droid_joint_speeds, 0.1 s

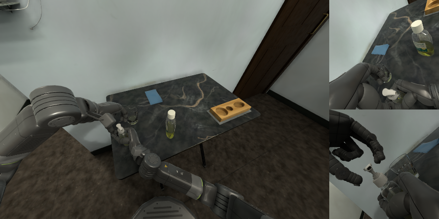R joints 31 4 -64 101 -38 -32 137, 443 214 60, 21 97 -12, 97 -20 11, 0, tips 15 44 122, 21 50 125, 4 48 123, -13 47 121, -26 49 109. L joints 66 48 -40 134 59 -98 45, 431 164 149, 0 0 -100, -94 35 0, 47, tips 15 -15 124, 24 -77 125, 6 -78 126, -10 -40 66, -22 -39 59. Torso joints 179. Base. Head -3 37. Camera 164 -2 510, 69 -4 -72, -5 -100 1

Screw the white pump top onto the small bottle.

[0.00, 0.00, 0.00, 0.00, 0.00, 0.00, 0.00, 1.00, 0.000, 0.000, 0.000, 0.000, 0.000, 0.000, 0.000, 0.000, 0.000, 0.000, 0.000, 0.000, 0.000, 0.000, 0.000, -0.09, 0.03, -0.03, 0.02, -0.08, 0.07, -0.01, 0.56, 0.000, -0.017, 0.000, -0.004, 0.013, 0.000, 0.000, 0.015, 0.000, 0.000, 0.000, 0.000, 0.000, 0.000, 0.000, 0.000, 0.000, 0.000, 0.00, 0.00, 0.00]
